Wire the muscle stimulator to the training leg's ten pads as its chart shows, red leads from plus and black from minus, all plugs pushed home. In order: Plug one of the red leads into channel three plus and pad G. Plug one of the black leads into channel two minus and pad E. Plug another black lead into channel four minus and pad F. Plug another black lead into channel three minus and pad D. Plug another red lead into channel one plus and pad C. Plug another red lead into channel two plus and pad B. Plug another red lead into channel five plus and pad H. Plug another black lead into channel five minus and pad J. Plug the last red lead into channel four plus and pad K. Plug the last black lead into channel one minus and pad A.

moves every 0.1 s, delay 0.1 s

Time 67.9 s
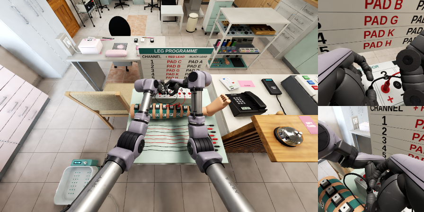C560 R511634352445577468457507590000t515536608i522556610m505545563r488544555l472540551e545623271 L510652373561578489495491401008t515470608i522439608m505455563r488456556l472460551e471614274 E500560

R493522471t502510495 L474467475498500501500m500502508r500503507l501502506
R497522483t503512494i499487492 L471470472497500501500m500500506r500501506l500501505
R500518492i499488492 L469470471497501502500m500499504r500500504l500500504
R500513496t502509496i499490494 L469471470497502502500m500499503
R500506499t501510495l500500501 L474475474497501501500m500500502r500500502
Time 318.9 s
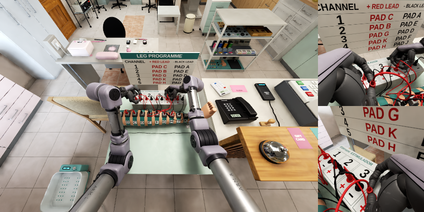C559 R516657361448576462457514589000t514536608i522556610m505545563r488543555l472540551e549615277 L474624336558580484495485401001t515465609i522444610m505454562r488456555l472459550e458634259 E500560

R500508497
R500509496
R500510496
R500512496
R500512496
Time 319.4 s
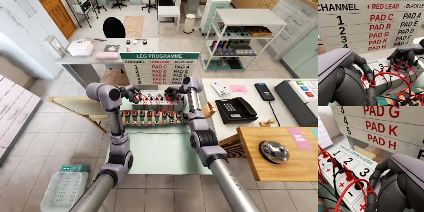C559 R515658361448577463456514589000t514536608i522556610m505545563r488543555l472540551e549616277 L474624336558580484495485401001t515465609i522444610m505454562r488456555l472459550e458634259 E500560

hold
hold
R500506496t505520489i499480486
R500505496t504515493i499486491m500500502r500499503l500499502 L501500501
R500504496t503503498i500497497m500499507r500499505l501498505 L504497508
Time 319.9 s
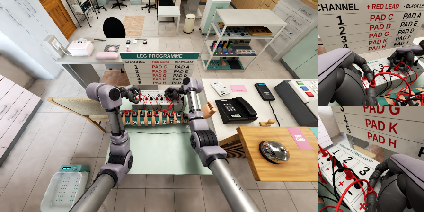C559 R516659361448577463457514589000t514536608i522556610m505545563r488543555l472540551e549616277 L474624336558580484495485401001t515465609i522444610m505454562r488456555l472459550e458634259 E500560

R500503497t502495500i501506499m500499507r500498508l501498506 L507494517
R499502497t502493501i501507500m500500506l500499505 L511490526
R499499498t501492502i501507501m500500506r500499505l500500504 L514488532
R500493500i500503501m500500504r500499503l500500502 L516486538t503488494i499512492l500500501
R500487500t500499500l500500502 L516485540t503486493i499514491
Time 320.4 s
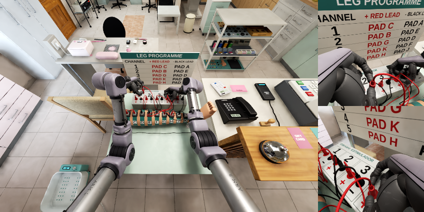C559 R515659360448576462457514589010t516529609i522564610m505544573r489541565l473538559e548616277 L479619348558580484494484401001t515465609i522444610m505454562r488456555l472459550e460627266 E500560

R500479500t500501500i500499500 L516486537t503484492i499516489
R501471501500501498500 L514488531t504482491i499517488
R505464502502505495500 L510492524t504480489i498519486
R509460503503509491500 L506494517t505480488i499520485
R512461502504511489500 L503497509
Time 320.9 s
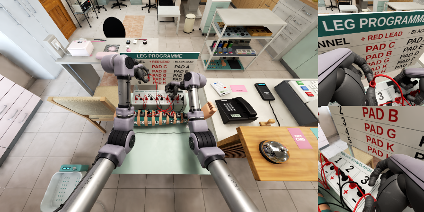C559 R517645361450580466462514591009t516529609i522563610m505544574r489540566l473538560e547617276 L486613365558580484494484401000t515464609i522444610m505454562r488456555l472459551e462613278 E500560

R511463504504511488500 Lt505481490i499518487
R511467504504511487500 Lt504486493i499514490l500500499
R511467504505512487500 L500500500t503491495i499510493
R511468504505512487500
R511469504504511487500
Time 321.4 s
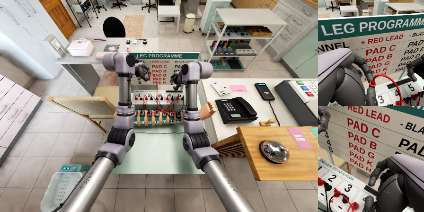C559 R523628363462591482483513598009t516529609i522563610m505544574r489540566l473538560e540616275 L487613366558580484495484401000t515465609i522444610m505454562r488456555l472459550e462611279 E500560

R510471504504510489500 Ll500500501
R508476503503509490500
R506482502502507492500
R504487502502505494500
R502493501
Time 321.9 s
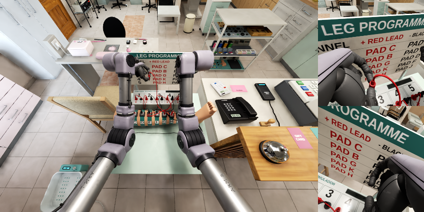C559 R528615365477597493503508600009t516529609i522563610m505544574r489540566l473538560e533610277 L487613366558580484495484401001t515465608i522444610m505454562r488456555l472459551e463611279 E500560

hold
hold
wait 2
B499499500
B495494500
B487484500
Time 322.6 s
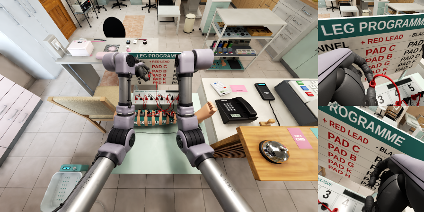C559 R529613365480598495505506600009t516529609i522563610m505544574r489540566l473538560e532609277 L487613366558580484495485401001t515465608i522444610m505454562r488456555l472459551e463611279 E500560

B477473500
B470463500
B464456500
B462453499
R500500500 B462453499
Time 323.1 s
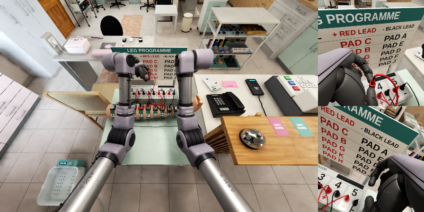C560 R534616356480598495506506600009t516529609i522563610m505544574r489540566l473538560e534612270 L492616357558580484494484401001t515465608i522444610m505454562r488456555l472459551e464614272 E500560

B465457500
B471464500
B478473500
B487484500
hold
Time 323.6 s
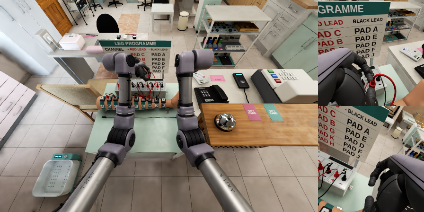C560 R527616361480598495506507600009t516529609i522563610m505544574r489540566l473538560e530612274 L485616362558580484494484401001t515465608i522444610m505454562r488456555l472459551e460613275 E500560

hold
hold
hold
hold
hold
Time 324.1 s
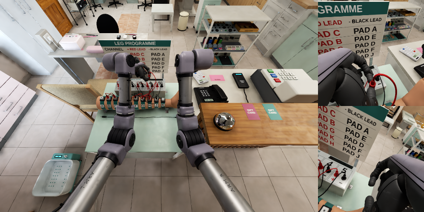C560 R525613358480598494502506600009t516529609i522563610m505544574r489540566l473538560e531609270 L483613358558580486497484401001t515465608i522444610m505454562r488456555l472459551e461611270 E500560

hold
L506506502501503499500
L512512503501507499500
L518518504501511498500
L522521506502513498500
L526526507503515497500t503489495i499511493
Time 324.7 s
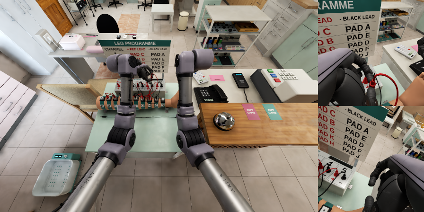C560 R525613358480598494502506600009t516529609i522563610m505544574r489540566l473538560e531609270 L487617359558579482488486402001t515465608i522444610m505454562r488456555l472459551e461610270 E500560

L528528506503516497500t503487494i499513492
L529532500503516497500t504485493i499515490
L527535493503514498500t504483492i499516489
L521536482502509498500t504481490i499518487
L513533474t505479488i499519485
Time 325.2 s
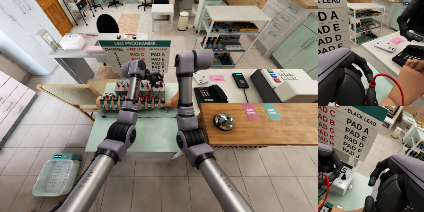C560 R525613358480598494502506600009t516529609i522563610m505544574r489540566l473538560e531609270 L500631360555578470463491408001t515465609i522444610m505454562r488456555l472459551e463605273 E500560

L506530477t504481490i498518487
L502526487t504486493i499514490l500500499
L500519495t502489494i499511493
L500513497t502490495i499510494
L500506499
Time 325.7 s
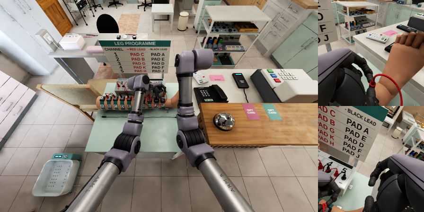C560 R525613358480598494502507600009t516529609i522563610m505544574r489540566l473538560e531609270 L505647351554578468458493410000t515465609i522444610m505454562r488456555l472459550e466617264 E500560

Ll500500501
hold
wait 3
L499500501
hold
hold
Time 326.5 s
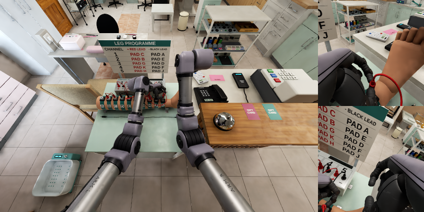C560 R525613358480598494502506600009t516529609i522563610m505544574r489540566l473538560e531609270 L505649351554578468458492410000t515465609i522444610m505454562r488456555l472459551e466618264 E500560

hold
L500500499500500501500
L500501499499500502500
L501503499499500502500
L501504500499500502500
L500504500
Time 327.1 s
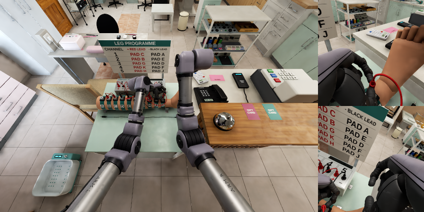C560 R525613358480598494502506600009t516529609i522563610m505544574r489540566l473538560e531609270 L505650351553579467458491410000t515465609i522444610m505454562r488456555l472459551e467617264 E500560

L500504500
L500504500
L500504500
L500503500
Lt502489495i499511494
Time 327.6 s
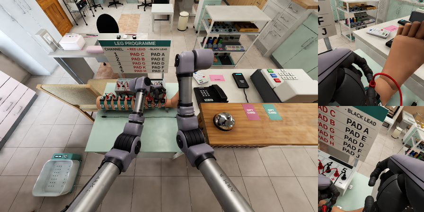C560 R525613358480598494502506600009t516529609i522563610m505544574r489540566l473538560e531609270 L505651351552579467458490410001t515465608i522444610m505454562r488456555l472459551e467617264 E500560

Lt502487493i499513492
Lt503484492i499515491
Lt504482490i499517488
L500503499t504480489i499519487
L500504498t504479488i498519486
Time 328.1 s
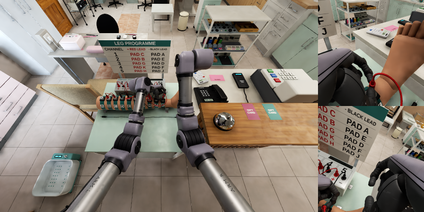C560 R525613358480598494502506600009t516529609i522563610m505544574r489540566l473538560e531609270 L505652351552579467458490410000t515465608i522444610m505454562r488456555l472459551e467617264 E500560

L500506498
L500508498
L500509497
L499508497
L500510497
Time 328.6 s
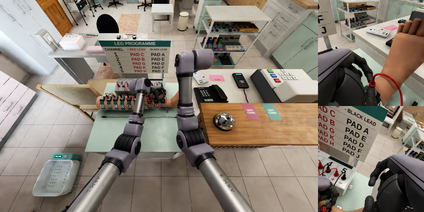C560 R525613358480598494502506600009t516529609i522563610m505544574r489540566l473538560e531609270 L505653350552579468458490410000t514465608i522444610m505454562r488456555l472459551e467618264 E500560

L499511497
L500512496
L500512496
hold
hold
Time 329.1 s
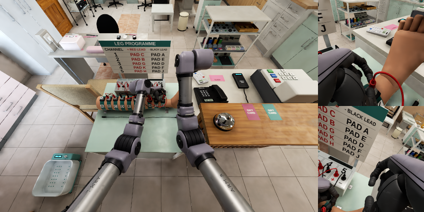C560 R525613358480598494502506600009t516529609i522563610m505544574r489540566l473538560e531609270 L505655350552579468458491410000t514465608i522444610m505454562r488456555l472459551e466618263 E500560

hold
L500505497m500501501r500501501
L500504497t504485492i499514490m500501503r500502503l500501502
L500503497t502496498i500502497m500502507r500503506l500501504
L500502497t502505500i501494499m500499508r500500507l501503507
L500501498t502507501i501493500m500501508r500500507l500501505
L500498499t501508502i500493501m500500506r500501505l500501504
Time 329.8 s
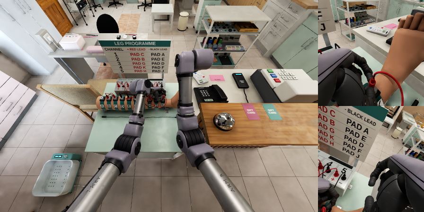C560 R525613358480598494502506600009t516529609i522563610m505544574r489540566l473538560e531609270 L505655350552579467458490410000t515464607i522442609m505456569r489459561l473461555e466618263 E500560

L500493500t500504501l500501502
L500488500t500501500i500499500
L499481500t500499499i500501500
L496473501500499501500
L487469503502495505500
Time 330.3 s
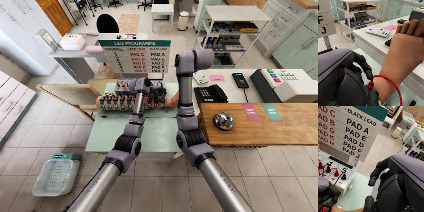C560 R525613358480598494502506600009t516529609i522563610m505544574r489540566l473538560e531609270 L505652349552579467458490410011t516471609i522436610m505456574r489460566l473463559e467618263 E500560

L477470505503491509500
L470475506503489511500
L468478507503488512500
L468480507503488512500
L469481507503488512500
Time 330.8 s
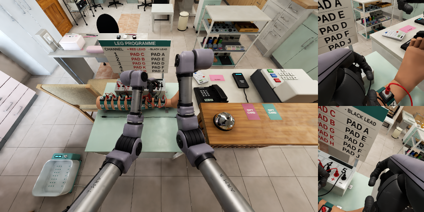C560 R525613358480598494502506600009t516529609i522563610m505544574r489540566l473538560e531609270 L492637352544587479475489404009t516470608i522437610m505456574r489460566l473463559e468618263 E500560

L468482507503488512500
L469483507503488512500
L472484506503489511500
L476486506503491510500
L482490504502493508500
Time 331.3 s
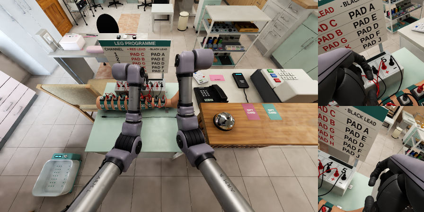C560 R525613358480598494502506600009t516529609i522563610m505544574r489540566l473538560e531609270 L476627356528596491498491400009t516470608i522437610m505456574r489460566l473463559e468616264 E500560

L487493503502495505500
L494496502501497503500
L498499501
hold
hold
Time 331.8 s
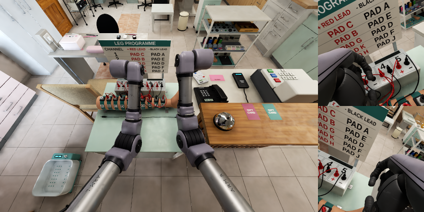C560 R525613358480598494502506600009t516529609i522563610m505544574r489540566l473538560e531609270 L469624357521598496507494400009t516470608i522437610m505456574r489460566l473463559e468615265 E500560

hold
hold
hold
R500500501
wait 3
B498503500
B492512500
